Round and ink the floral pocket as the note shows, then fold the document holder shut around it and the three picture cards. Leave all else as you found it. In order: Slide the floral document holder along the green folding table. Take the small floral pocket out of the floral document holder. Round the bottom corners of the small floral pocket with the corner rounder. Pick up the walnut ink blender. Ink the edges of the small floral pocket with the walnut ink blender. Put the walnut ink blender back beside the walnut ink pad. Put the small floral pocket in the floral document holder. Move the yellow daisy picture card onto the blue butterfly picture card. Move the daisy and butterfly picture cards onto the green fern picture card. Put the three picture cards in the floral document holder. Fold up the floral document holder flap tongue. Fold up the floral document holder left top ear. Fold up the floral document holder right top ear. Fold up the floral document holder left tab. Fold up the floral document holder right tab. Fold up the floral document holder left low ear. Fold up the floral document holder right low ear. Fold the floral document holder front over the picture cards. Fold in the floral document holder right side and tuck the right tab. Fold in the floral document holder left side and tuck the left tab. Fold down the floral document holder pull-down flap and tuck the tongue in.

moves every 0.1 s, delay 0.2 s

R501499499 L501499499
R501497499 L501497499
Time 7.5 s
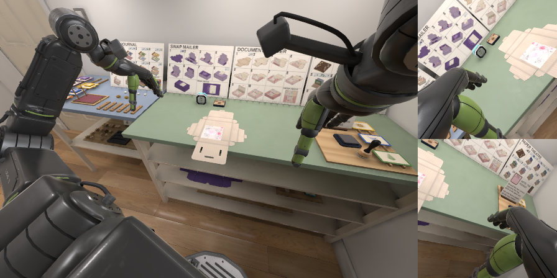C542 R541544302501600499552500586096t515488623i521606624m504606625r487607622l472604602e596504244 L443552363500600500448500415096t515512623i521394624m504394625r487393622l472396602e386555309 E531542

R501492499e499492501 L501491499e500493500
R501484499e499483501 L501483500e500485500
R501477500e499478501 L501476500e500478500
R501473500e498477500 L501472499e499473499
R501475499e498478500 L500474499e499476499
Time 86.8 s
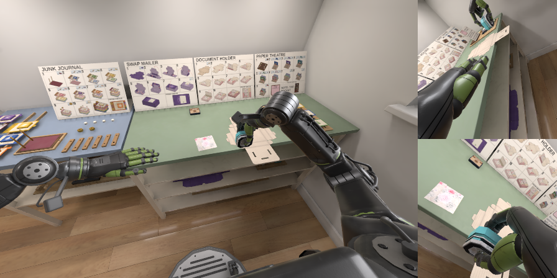C543 R529592351499600501479499598033t517522625i523570625m506569625r490543556l478542551e590586304 L429604317524596517419529449030t556397575i527357597m504347602r482355598l460377585e359563234 E488544

B545538507
B547540507
B545539507
B541535507
B535529506
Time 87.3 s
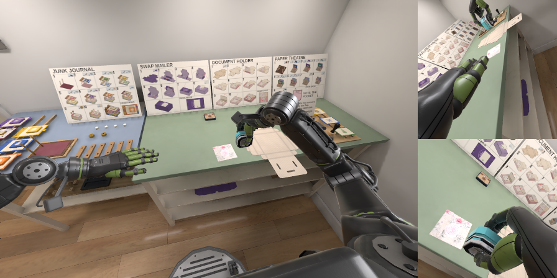C544 R530592350500600500479500598033t517522625i523570625m506569625r490543556l478542551e591586303 L430605316525595517419530449030t556397575i527357597m504347602r482355598l460377585e360563233 E488544

B526522504
B515513502
hold
hold
hold
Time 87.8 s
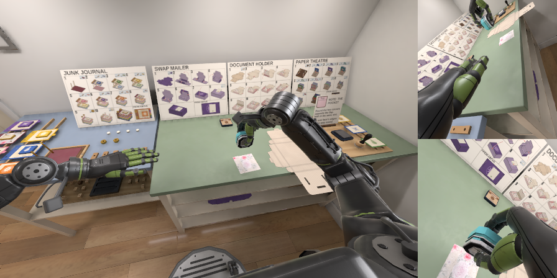C544 R531592350500600500479500598033t517522625i523570625m506569625r490543556l478542551e596586299 L431605315525595516419530449030t556397575i527357597m504347602r482355598l460377585e364563231 E488544

hold
hold
hold
hold
hold
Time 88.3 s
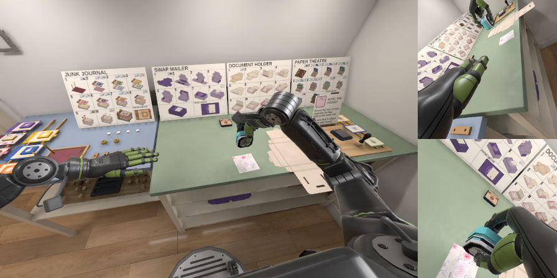C544 R530592351500600500479500598033t517522625i523570625m506569625r490543556l478542551e594586301 L430605316525595517419530449030t556397575i527357597m504347602r482355598l460377585e363563232 E488544

hold
hold
R488501520500499501500
R476503541500498501500
R471504549500497501500
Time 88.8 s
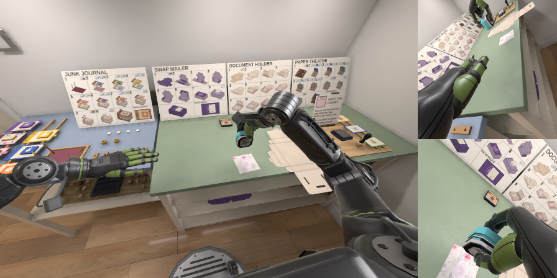C544 R530592351500600500479500598033t517522625i523570625m506569625r490543556l478542551e592586303 L430605316525595517419530449030t556397575i527357597m504347602r482355598l460377585e362563232 E488544

R471504549501497502500
R472503548501497502500
R472503548501497502500
R472503549501498502500
R472504549501498502500
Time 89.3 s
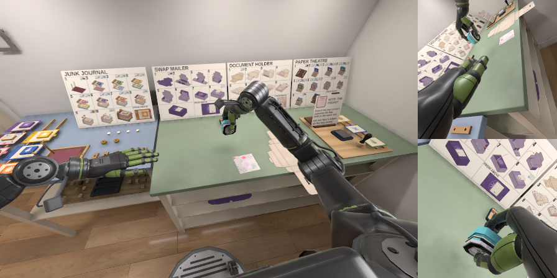C544 R514595377497600499473500596033t517522625i523570625m506569625r490543556l478542551e573584314 L430605316525595517419530449030t556397575i527357597m504347602r482355598l460377585e363563232 E488544

R471503548502497502500
R473505546502497502500
R478512538
R484520529501499501500
R491525517
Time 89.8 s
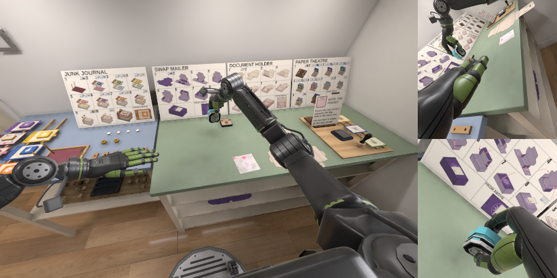C544 R499598403494600499469499595033t517522625i523570625m506569625r490543556l478542551e551574322 L430605316525595517419530449030t556397575i527357597m504347602r482355598l460377585e363563232 E488544

R497525507
R500526501502500500500
R501523500
R501513499
hold
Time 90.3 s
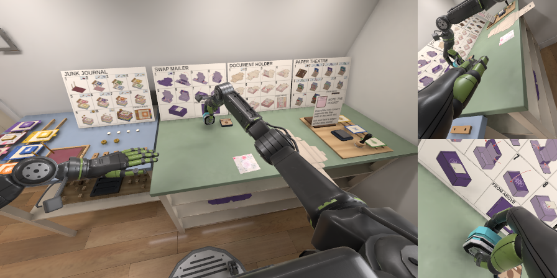C544 R495612409494600500468498595033t517522625i523570625m506569625r490543556l478542551e545576322 L430605316525595517419530449030t556397575i527357597m504347602r482355598l460377585e363563232 E488544

R501498499
hold
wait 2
R502499500
hold
hold
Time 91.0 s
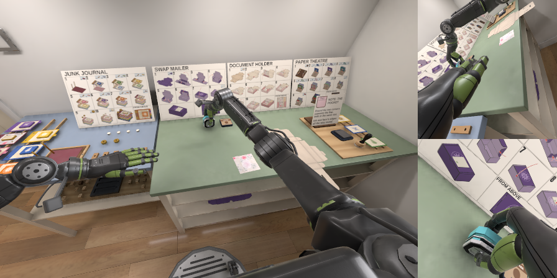C544 R496615410494600500468498595033t517522625i523570625m506569625r490543556l478542551e545577321 L430605316525595517419530449030t556397575i527357597m504347602r482355598l460377585e363563232 E488544

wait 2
R501500499
R501501499
R501502499
R501501499
R501501499
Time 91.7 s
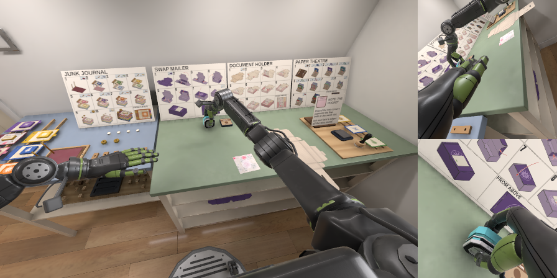C544 R496616410494600500468498595033t517522625i523570625m506569625r490543556l478542551e545577321 L430605316525595517419530449030t556397575i527357597m504347602r482355598l460377585e363563232 E488544

R501501499
R501501499
R502501499
R501498499
hold
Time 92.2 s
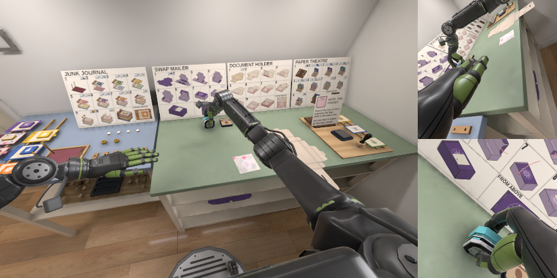C544 R495616410494600500468498595033t517522625i523570625m506569625r490543556l478542551e544577321 L430605316525595517419530449030t556397575i527357597m504347602r482355598l460377585e363563232 E488544

hold
hold
hold
hold
Rt501509498i500496499
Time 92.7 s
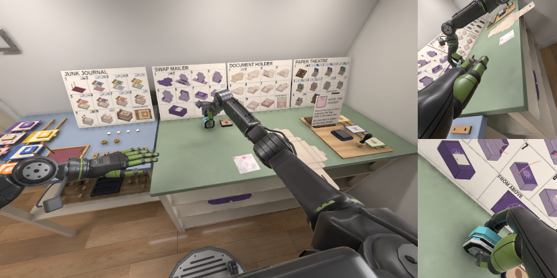C544 R496616410494600500468498595034t517521625i524571625m506569625r490543556l478542551e544577321 L430605316525595517419530449030t556397575i527357597m504347602r482355598l460377585e363563232 E488544

R502499499t500504500i500498500m500498500
Rt500499500i500501500m500501500
Rt500497500i500503500m500503500
Rt500496500i500505500m500505500
Rt499492500i500508500m500509500r500498503l500499501
Rt499495500i500506500m500507500r500499503l501498505
Rt499497499r500498506l500499504
Rt499500499r500500504l500499503
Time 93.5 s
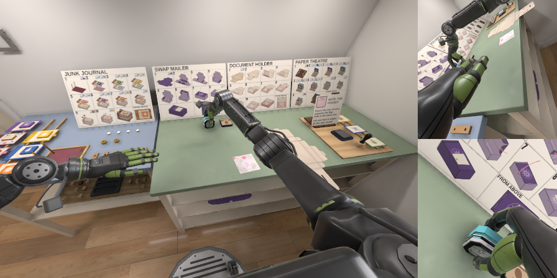C544 R496616410494600500468498595049t516514625i524579626m507578625r490542558l479540553e545577321 L430605316525595517419530449030t556397575i527357597m504347602r482355598l460377585e363563232 E488544

R501486498t499497500i500503500m500503501r500499502l500500502
R501469498t499497500m500503500r500500502
R506460490l500500502
R513463478500501500500r500500502
R522475465499502499500r500500502l500500502
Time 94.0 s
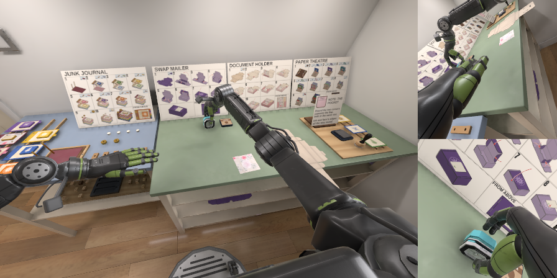C544 R496606408494600501468497595056t515511624i524582626m507582625r490541563l478540557e547575322 L430605316525595517419530449030t556397575i527357597m504347602r482355598l460377585e363563232 E488544

R528485455499503499500
R531491450499503499500r500500502
R531492449499503498500r500499501l501499501
R531492449499503498500e540510483
R531492449498503498500
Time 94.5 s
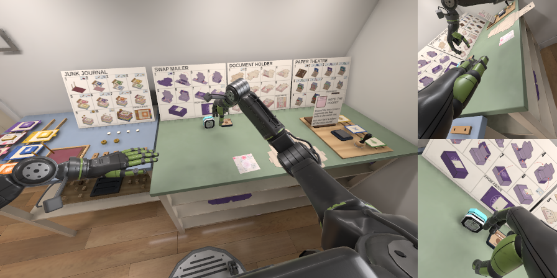C544 R510597386496600501473497596056t515511624i524582626m507582625r490541566l478540559e568585315 L430605316525595517419530449030t556397575i527357597m504347602r482355598l460377585e363563232 E488544

R531492449498503498500
R530492449
R530492449498502499500
R530492449499503498500e535496478
R522495463e527491484
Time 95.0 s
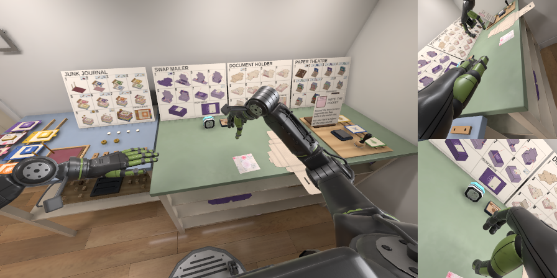C544 R526593359498600501478499597056t515511624i524582626m507582625r490540566l479539560e588588304 L430605316525595517419530449030t556397575i527357597m504347602r482355598l460377585e363563232 E488544

R510498484
R502500497498500500500
hold
hold
hold
